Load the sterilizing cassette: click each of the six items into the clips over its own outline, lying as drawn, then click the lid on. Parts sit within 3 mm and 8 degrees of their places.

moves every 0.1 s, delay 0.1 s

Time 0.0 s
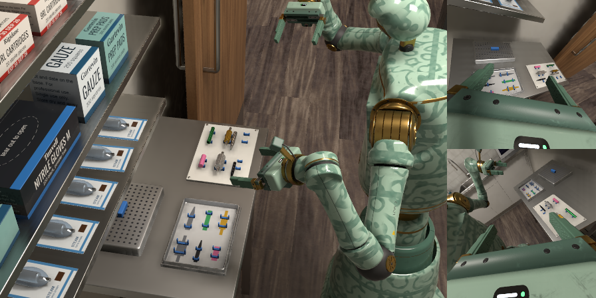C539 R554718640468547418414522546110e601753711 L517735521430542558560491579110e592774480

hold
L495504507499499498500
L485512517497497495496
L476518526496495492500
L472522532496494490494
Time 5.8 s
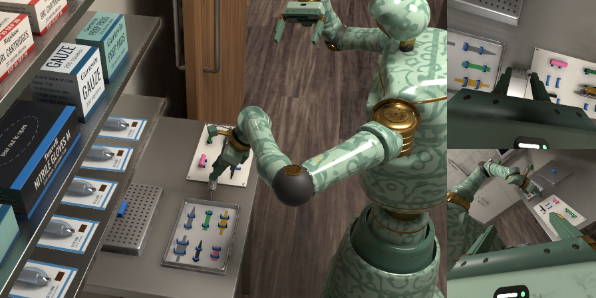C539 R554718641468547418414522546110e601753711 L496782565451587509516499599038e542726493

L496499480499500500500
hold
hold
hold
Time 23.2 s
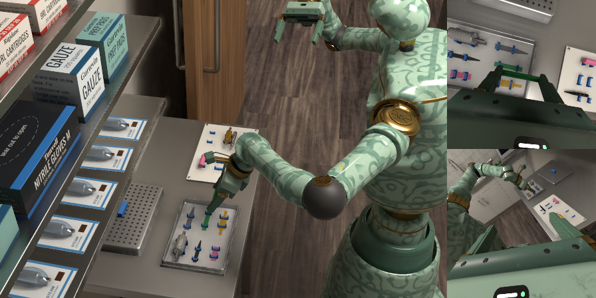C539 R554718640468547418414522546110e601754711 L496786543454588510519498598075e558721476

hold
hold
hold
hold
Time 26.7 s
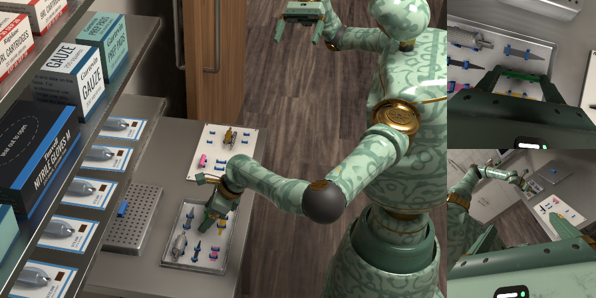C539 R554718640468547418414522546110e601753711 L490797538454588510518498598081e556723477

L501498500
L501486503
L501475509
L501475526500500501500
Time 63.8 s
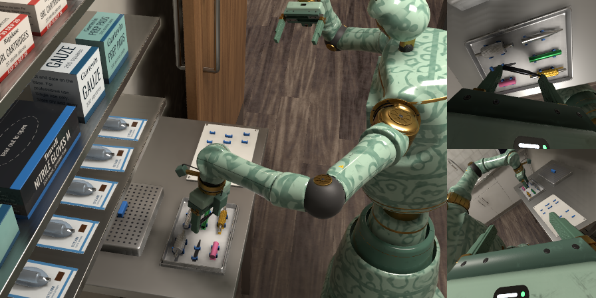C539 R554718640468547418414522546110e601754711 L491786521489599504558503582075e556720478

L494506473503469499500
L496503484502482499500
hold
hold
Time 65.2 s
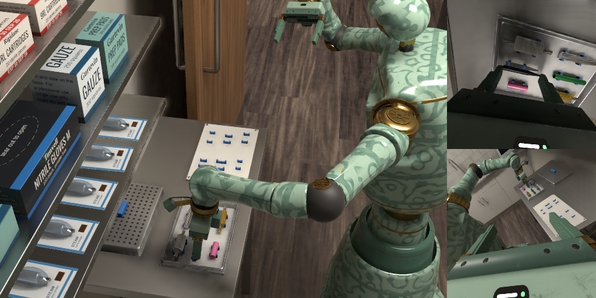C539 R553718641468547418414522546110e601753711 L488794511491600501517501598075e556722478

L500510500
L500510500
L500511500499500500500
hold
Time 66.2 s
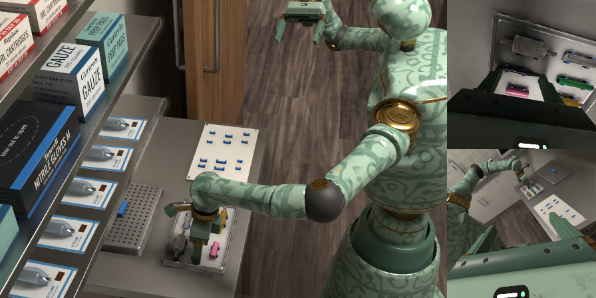C539 R554718641468547418414522546110e601754711 L488798511490599501517501598075e555724478

L500496500
L500496500
hold
hold
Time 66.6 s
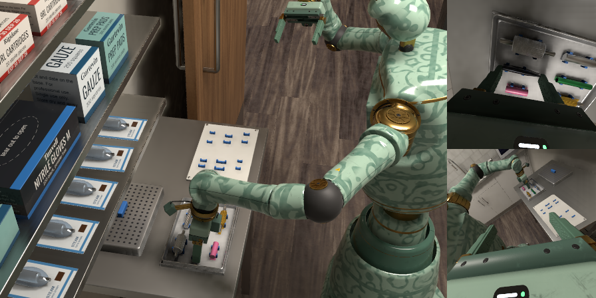C539 R554718641468547418414522546110e601753711 L487797511491600500518502598075e555723479

hold
hold
hold
L501490500
L501481500
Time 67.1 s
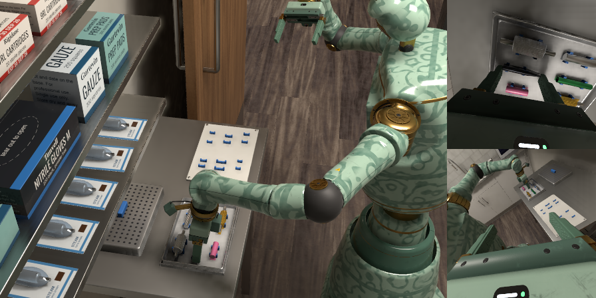C539 R554718640468547418414522546110e601753711 L488797511491600500518502598075e555723478

L502474500
L503471500
L503472500
L502477501
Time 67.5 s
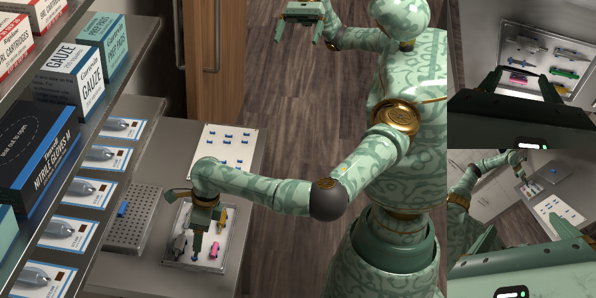C539 R554718640468547418414522546110e601753711 L488785511490600500518502598075e557721477

L501487501
hold
L500499500
hold
hold
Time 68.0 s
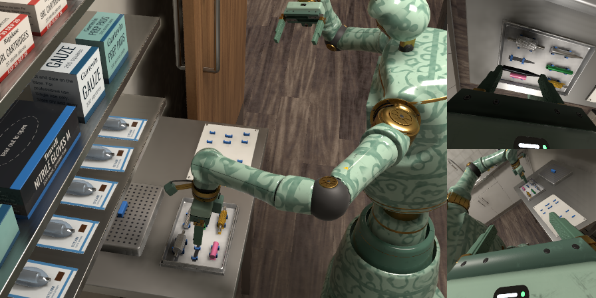C539 R554718640468547418414522546110e601754711 L489781511491600500518502598075e558719476

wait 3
L500511499
L499522499
L499527500
L499527500
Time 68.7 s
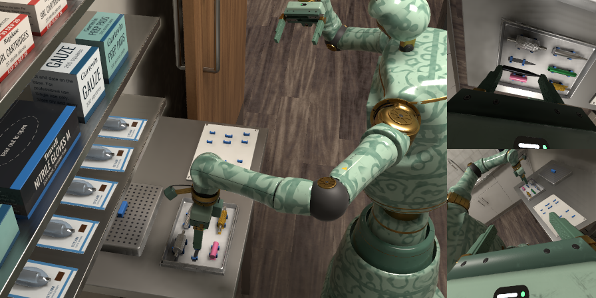C539 R554718640468547418414522546110e601753711 L488786511491600500518502598075e557721477

L499523500500500500500
L499519500
L500514500
L501511499
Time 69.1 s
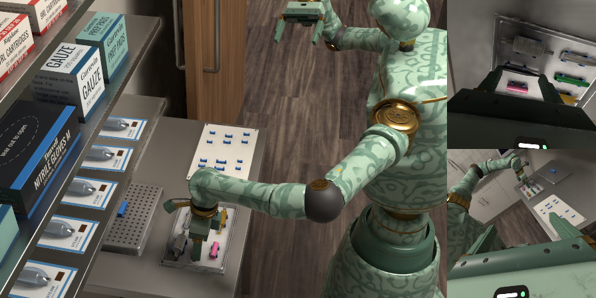C539 R554718640468547418414522546110e601753711 L488797511491600500518502598075e555724478

L501511499e498500502
L501513499
L501514499
L501514499
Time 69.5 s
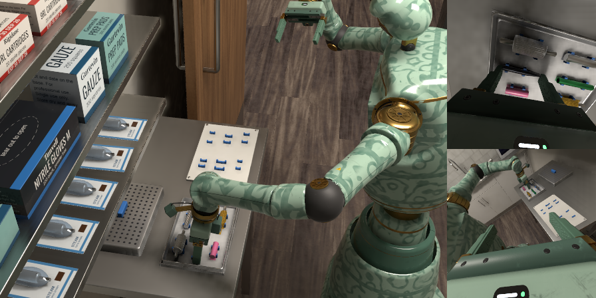C539 R554718641468547418414522546110e601753711 L488799511490599501517501598075e555724479

hold
L501514499
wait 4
L501510499
L501505499
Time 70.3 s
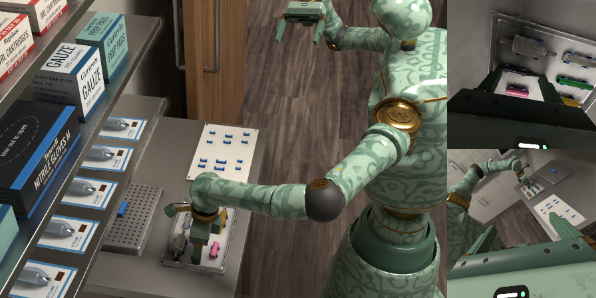C539 R554718641468547418414522546110e601753711 L488799511490599502517500598075e555724479

L501501500
L501497500
L500496500
hold
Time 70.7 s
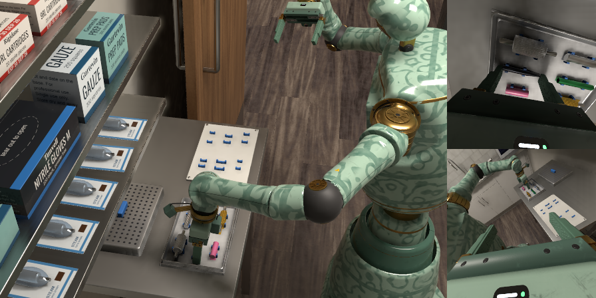C539 R553718640468547418414522546110e601753711 L488798511491600501517501598075e555724478

hold
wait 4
L501499500
L501501500500500500510
L501501500499500500506
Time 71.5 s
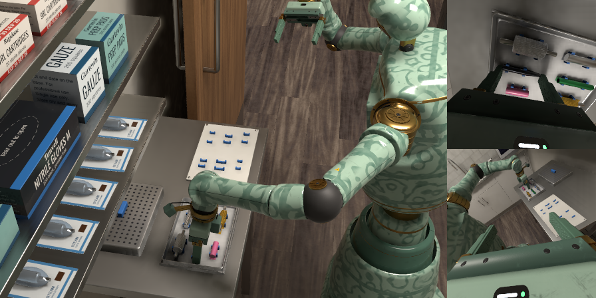C539 R554718640468547418414522546110e601753711 L488798511491600500518501598075e555723479

hold
hold
L500499500500500500500
L500489500
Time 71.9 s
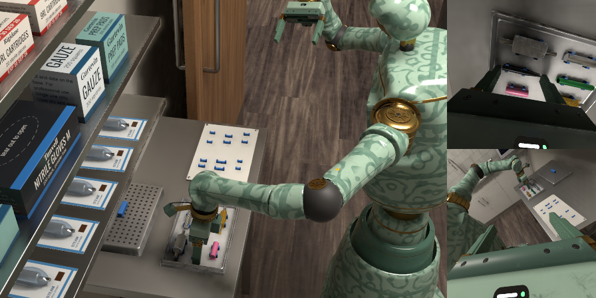C539 R554718640468547418414522546110e601753711 L488798511491600500517502598081e555724479

L501479502501500503500
L502475509503500513500
L502475516505500524494
L503478521506500530500
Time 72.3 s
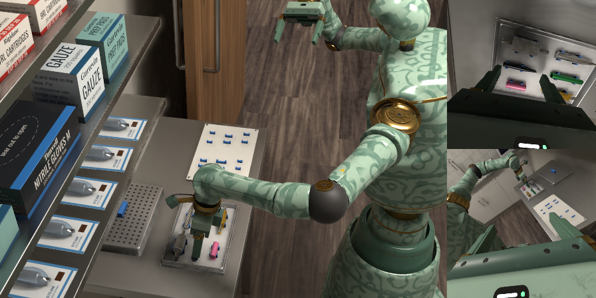C539 R553718641469547418414522546110e601753711 L488791513483598502517501598081e559722475

L504481523506501532483
L504482523507501531500
L504484521507501528500
L503490513504501516500
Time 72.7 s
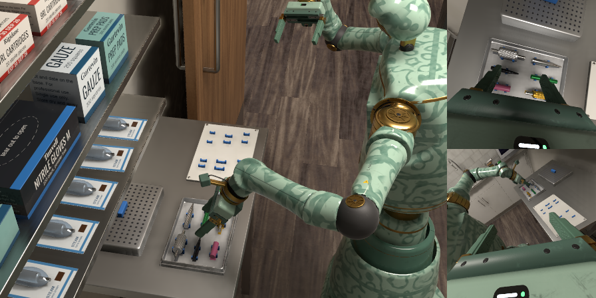C539 R554718640469547418414522546110e601753711 L489782522440579510517501599081e573724467

hold
L500501500500500501500
hold
hold
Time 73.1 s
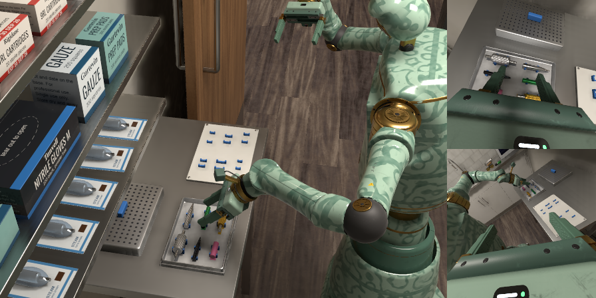C539 R554718640468547418414522546110e601753711 L490780525429569513518500598064e576725466

hold
hold
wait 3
L486500504
L470500508
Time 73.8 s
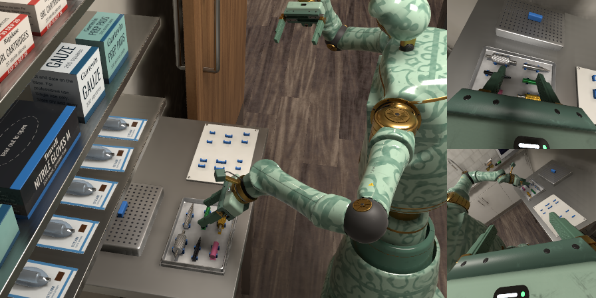C539 R554718640468547418414522546110e601753711 L490780525429569513517500598064e576725466

L460501511
L455501512e463496522
L453501513
L452499513
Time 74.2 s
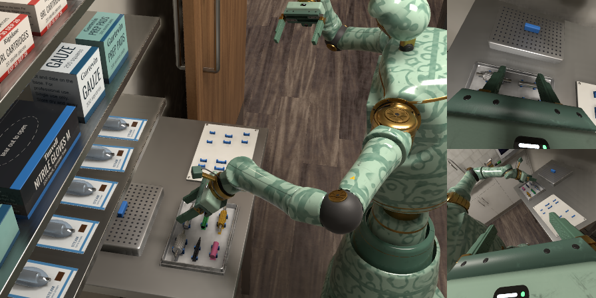C539 R554718640468547418414522546110e601753711 L473781530429570513518499598064e562724473

L453500512
L453500512
L459500511
L467499509e479499527
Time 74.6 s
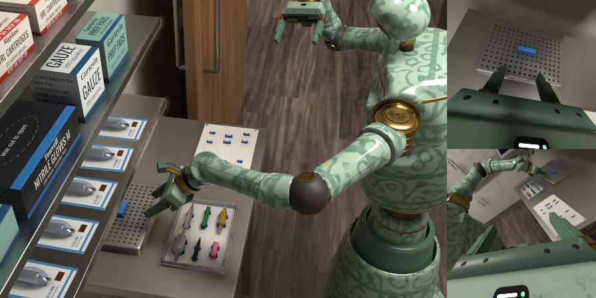C539 R554718640468547418414522546110e601753711 L452781535430570513518499598064e547724486

L481499505
hold
hold
hold
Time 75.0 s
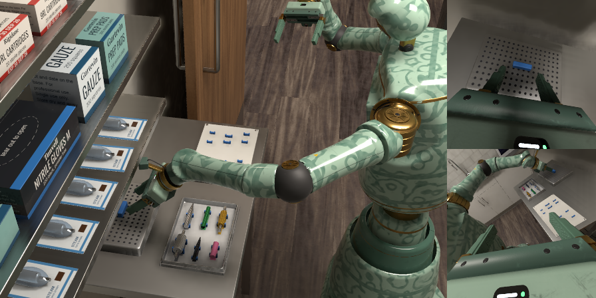C539 R554718641468547418414522546110e601753711 L442781538429570513517499598064e541724494

hold
hold
hold
L493508503
L485516505
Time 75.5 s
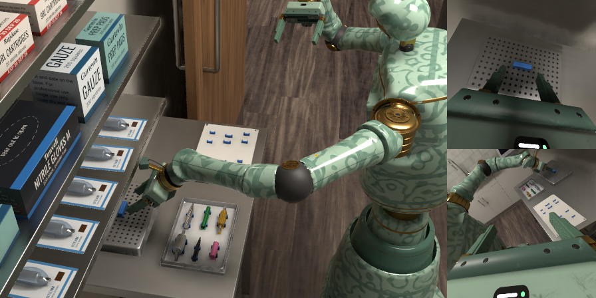C539 R554718640468547418414522546110e601753711 L442781538429569513517499598064e541724494

L483517505
L484513503
L487509502501500500500
L492507501
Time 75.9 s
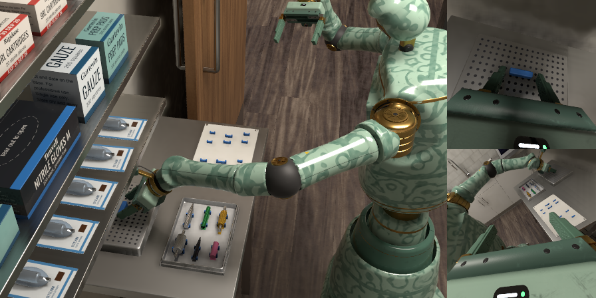C539 R554718640468547418414522546110e601753711 L435789540430570513517499598064e537728502

L496504500
hold
hold
L500499500500500500460
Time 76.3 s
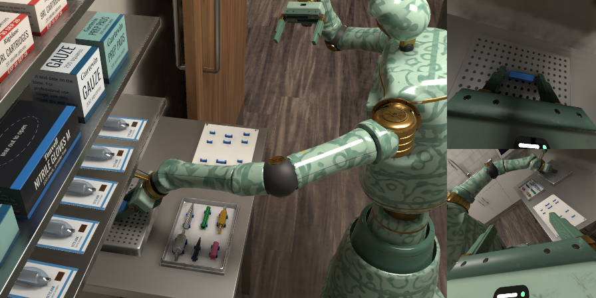C539 R554718640468547418414522546110e601753711 L433790540430570514517498598064e535730505

L500499500500500500460
L501499500500500500460
hold
hold
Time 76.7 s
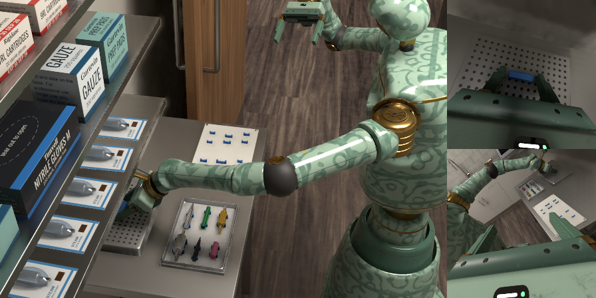C539 R554718640468547418414522546110e601753711 L433790540430570514517498598064e535730505

L500499500500500500460
L500499500500500500490
L500499500500500501490
L500499500500500501490
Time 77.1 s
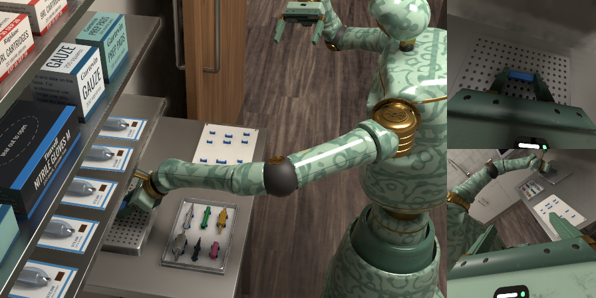C539 R554718640468547418414522546110e601753711 L433790540430570514517498598049e535730505

hold
hold
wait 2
L509490498
L518481495
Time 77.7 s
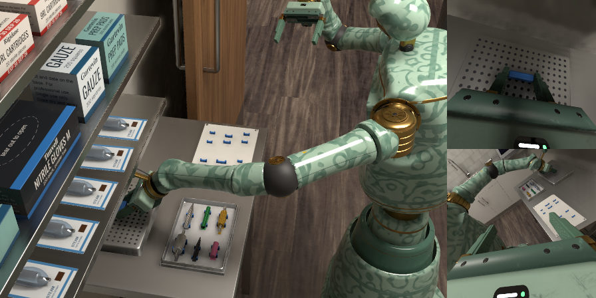C539 R553718641468547418414522546110e601753711 L433790540429569514517498598049e535730505

L529478492500501500500
L538481490
L544486488500500500500
L546491488
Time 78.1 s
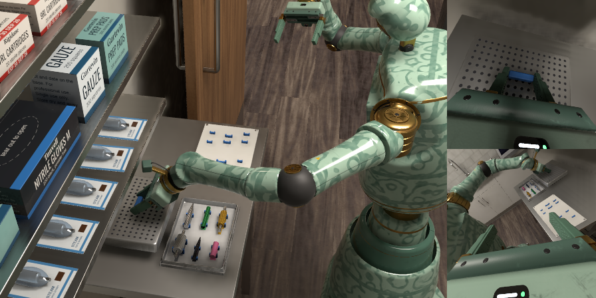C539 R554718640469547418414522546110e601753711 L447782537429569514518499598049e543725492

L548495487e530495468
L549498487
L551499487499501499500
L550498487
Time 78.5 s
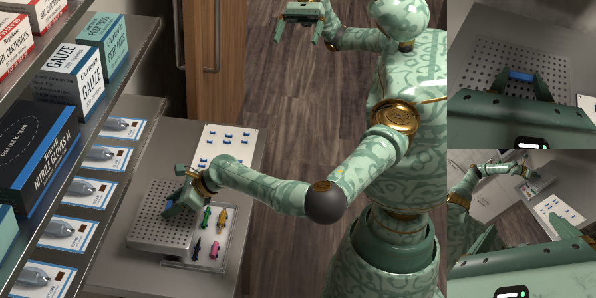C539 R553718640469547418414522546110e601754711 L468780531429569513518500598049e557723477

L545498488500500500500
L537499490
L521499495
L507500498
